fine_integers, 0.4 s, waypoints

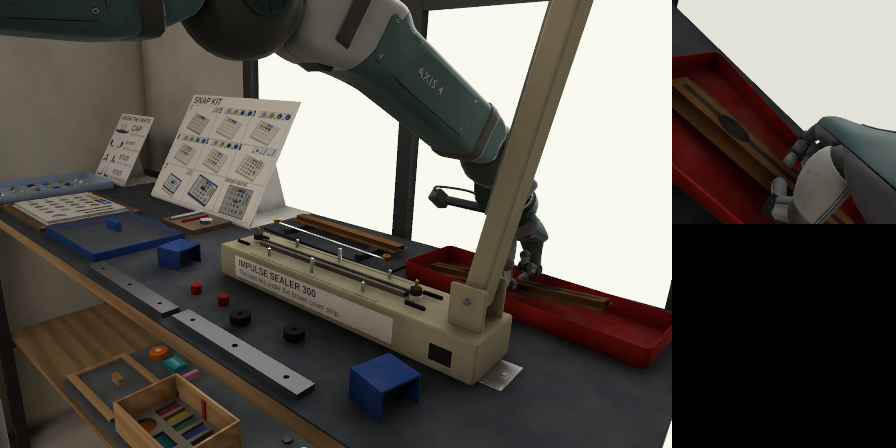R -112 -760 21, -9 2 -100, -12 -99 0, 8, tips 18 31 106, 18 62 108, 6 45 63. Base. Camera -344 -83 310, 63 -72 -28, -74 -67 3
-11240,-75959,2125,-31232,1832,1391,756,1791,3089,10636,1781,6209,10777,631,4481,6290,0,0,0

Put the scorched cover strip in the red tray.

-11234,-75958,2123,-31235,1852,1419,905,1793,2888,10638,1782,6412,10779,631,4483,6281,5,0,0
